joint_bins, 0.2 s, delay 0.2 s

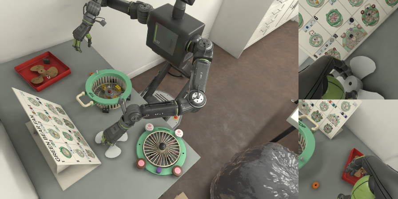R joints 81 76 -63 124 72 -81 46, 440 -313 195, -2 0 -100, 100 0 -2, 50, tips 15 14 124, 23 79 125, 7 80 125, -10 40 65, -21 39 59. L joints 74 33 -78 69 64 -53 22, 656 177 36, 0 -1 -100, -96 30 0, 31, tips 15 -23 124, 24 -69 125, 6 -70 125, -10 -40 63, -21 -39 58. Torso joints 359. Base. Camera 921 536 962, -50 -35 -79, -68 72 12

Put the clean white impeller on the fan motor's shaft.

128 128 128 128 128 128 128 133 128 128 128 128 128 128 128 128 128 128 128 128 128 128 128 132 130 130 132 129 122 129 44 128 128 127 128 128 128 128 128 128 128 128 127 128 128 128 128 128 128 128
